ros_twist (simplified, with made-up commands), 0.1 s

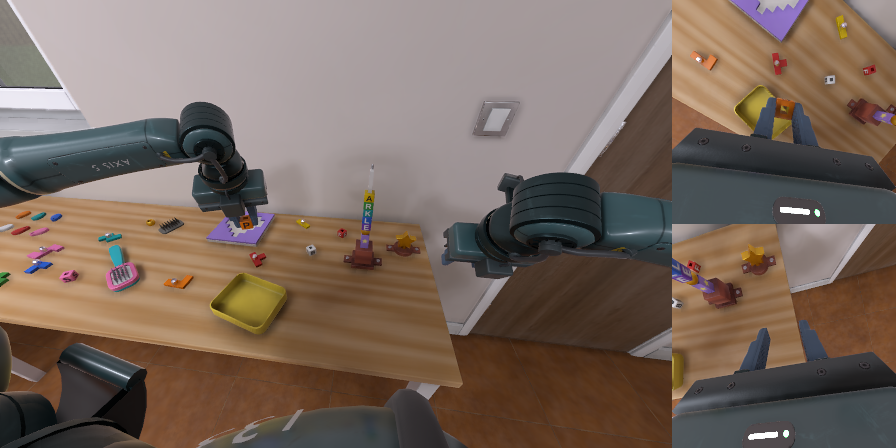R 451 -119 194, 51 5 -86, 13 -99 2, 42. L 425 311 215, 30 19 -93, 51 -86 -1, 23. Base. Head 16 38. Camera 113 24 497, 76 22 -61, 28 -96 0

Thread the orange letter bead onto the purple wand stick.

right_twist: {linear: {x: 0.000, y: 0.000, z: 0.000}, angular: {x: 0.00, y: 0.00, z: 0.00}}
right_gripper: {position: 0.042}
left_twist: {linear: {x: 0.106, y: -0.197, z: 0.106}, angular: {x: 0.01, y: 0.01, z: -0.30}}
left_gripper: {position: 0.019}
cmd_vel: {linear: {x: 0.000, y: 0.000}, angular: {z: 0.00}}
head: {pan: 0.00, tilt: 0.00}
